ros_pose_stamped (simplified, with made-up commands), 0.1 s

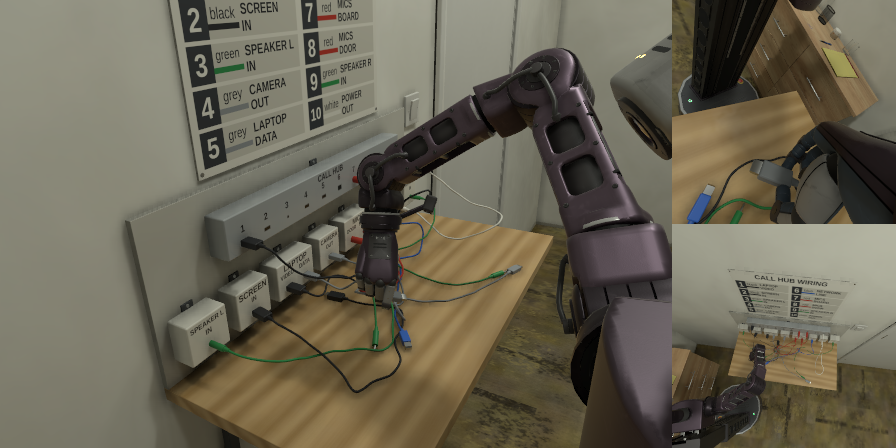R 360 -377 982, 8 -23 -97, -16 96 -24, 5, tips 10 26 90, 15 50 91, 5 38 52, -9 36 46, -19 35 43. Base. Camera 204 309 1422, 30 -87 -40, -95 -30 -5
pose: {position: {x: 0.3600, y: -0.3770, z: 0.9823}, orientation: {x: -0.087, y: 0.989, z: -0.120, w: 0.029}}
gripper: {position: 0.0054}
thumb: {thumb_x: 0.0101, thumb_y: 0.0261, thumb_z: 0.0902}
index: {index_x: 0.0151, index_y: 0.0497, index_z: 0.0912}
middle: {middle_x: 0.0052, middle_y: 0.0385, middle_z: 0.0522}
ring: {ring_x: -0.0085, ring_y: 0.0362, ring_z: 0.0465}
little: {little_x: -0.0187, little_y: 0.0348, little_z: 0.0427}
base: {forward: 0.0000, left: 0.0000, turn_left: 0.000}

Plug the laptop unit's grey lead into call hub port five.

pose: {position: {x: 0.3599, y: -0.3770, z: 0.9825}, orientation: {x: -0.087, y: 0.988, z: -0.121, w: 0.029}}
gripper: {position: 0.0000}
thumb: {thumb_x: 0.0125, thumb_y: 0.0365, thumb_z: 0.0858}
index: {index_x: 0.0171, index_y: 0.0387, index_z: 0.0852}
middle: {middle_x: 0.0052, middle_y: 0.0384, middle_z: 0.0523}
ring: {ring_x: -0.0087, ring_y: 0.0363, ring_z: 0.0463}
little: {little_x: -0.0184, little_y: 0.0348, little_z: 0.0429}
base: {forward: 0.0000, left: -0.0001, turn_left: 0.000}
